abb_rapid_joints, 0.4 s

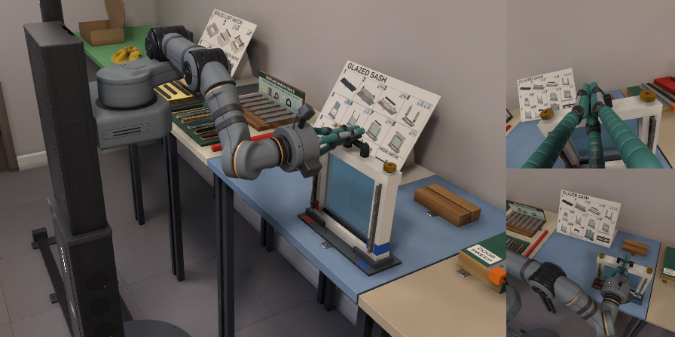R joints -23 117 80 52 48 115 -21, 463 -419 293, 100 1 0, 1 -87 50, 2. Torso joints 879. Base. Camera -294 -1278 769, 44 77 -45, 87 -49 1
MoveAbsJ [-22.9,117.4,79.8,52.3,48.1,115.2,-20.5], vmax, fine, tool0;
g_MoveTo 2.2;
Set_torso [879.0];
Set_base [0.0,0.0,0.0];

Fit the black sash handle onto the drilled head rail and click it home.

MoveAbsJ [-23.2,117.5,79.6,52.7,48.6,114.8,-20.4], vmax, fine, tool0;
g_MoveTo 0.2;
Set_base [0.0,-0.2,0.0];
